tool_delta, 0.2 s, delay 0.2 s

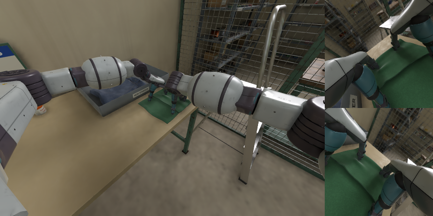R 98 498 598, 0 100 2, 49 -2 87, 119, tips 21 -13 152, 30 130 153, 6 130 154. L -28 497 702, 1 100 0, -78 1 -62, 119, tips 21 14 152, 30 -120 156, 6 -131 154. Base. Head 29 41. Camera 1322, 0 66 75, 100 0 0

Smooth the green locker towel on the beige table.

R500500492501500500500t500500500i500501500m499500500 L500500494499500500499t500500500i500502500m500501501 B500500500 E500500
